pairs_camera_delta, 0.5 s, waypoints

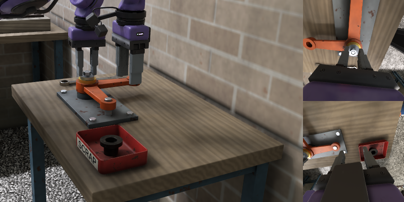R -54 -62 1007, -5 93 35, 49 33 -80, 58. L -185 -87 1216, -6 94 35, -92 9 -38, 29. Base. Camera 450, 5 -93 -35

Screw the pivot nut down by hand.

R: position x=+0 y=+0 z=+0 rotation rx=+0.1 ry=+0.0 rz=+0.0 | L: position x=+1 y=-1 z=+0 rotation rx=+1.2 ry=-17.0 rz=-7.0 | base forward=+0 left=+0 turn_left=+0.0
